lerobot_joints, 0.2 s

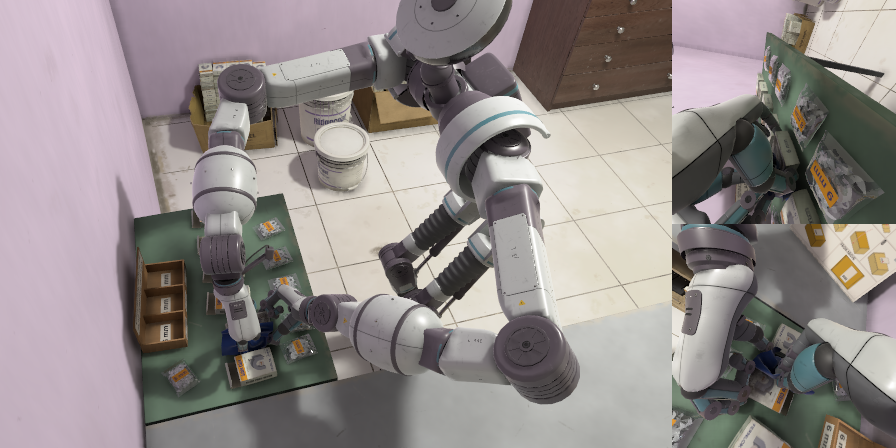R joints 117 3 -102 79 94 -60 -12, 669 255 850, -3 -31 -95, 5 95 -31, 0, tips 20 49 154, 29 64 155, 5 63 154. L joints -59 107 55 126 31 -10 -16, 624 232 821, 71 -3 -70, 4 100 0, 40, tips 22 -16 148, 23 -98 145, 9 -56 78. Torso joints 413. Base. Camera 724 993 2036, -23 -63 -74, -95 31 3
{"right_j1.pos": 116.8, "right_j2.pos": 2.9, "right_j3.pos": -101.5, "right_j4.pos": 79.2, "right_j5.pos": 94.5, "right_j6.pos": -59.8, "right_j7.pos": -11.9, "right_grip.pos": 0, "right_thumb_x.pos": 20.1, "right_thumb_y.pos": 48.7, "right_thumb_z.pos": 154.2, "right_index_x.pos": 29.4, "right_index_y.pos": 64.4, "right_index_z.pos": 155.4, "right_middle_x.pos": 5.4, "right_middle_y.pos": 62.9, "right_middle_z.pos": 154.4, "left_j1.pos": -58.6, "left_j2.pos": 106.8, "left_j3.pos": 55.3, "left_j4.pos": 125.6, "left_j5.pos": 30.6, "left_j6.pos": -10.3, "left_j7.pos": -16.0, "left_grip.pos": 34, "left_thumb_x.pos": 22.3, "left_thumb_y.pos": -16.2, "left_thumb_z.pos": 148.2, "left_index_x.pos": 23.3, "left_index_y.pos": -98.0, "left_index_z.pos": 144.9, "left_middle_x.pos": 8.9, "left_middle_y.pos": -56.1, "left_middle_z.pos": 78.4, "t1.pos": 413.3, "forward.pos": 0.0, "left.pos": 0.0, "turn_left.pos": 0.0}

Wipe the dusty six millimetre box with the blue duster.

{"right_j1.pos": 116.8, "right_j2.pos": 6.1, "right_j3.pos": -101.7, "right_j4.pos": 83.0, "right_j5.pos": 93.3, "right_j6.pos": -59.4, "right_j7.pos": -11.2, "right_grip.pos": 0, "right_thumb_x.pos": 23.2, "right_thumb_y.pos": 67.1, "right_thumb_z.pos": 148.2, "right_index_x.pos": 29.1, "right_index_y.pos": 50.8, "right_index_z.pos": 150.6, "right_middle_x.pos": 6.2, "right_middle_y.pos": 58.3, "right_middle_z.pos": 152.3, "left_j1.pos": -58.5, "left_j2.pos": 106.8, "left_j3.pos": 55.3, "left_j4.pos": 125.6, "left_j5.pos": 30.7, "left_j6.pos": -10.5, "left_j7.pos": -16.0, "left_grip.pos": 21, "left_thumb_x.pos": 22.7, "left_thumb_y.pos": -28.1, "left_thumb_z.pos": 147.6, "left_index_x.pos": 24.1, "left_index_y.pos": -87.2, "left_index_z.pos": 143.0, "left_middle_x.pos": 8.9, "left_middle_y.pos": -56.1, "left_middle_z.pos": 78.3, "t1.pos": 413.2, "forward.pos": 0.0, "left.pos": -0.1, "turn_left.pos": 0.0}
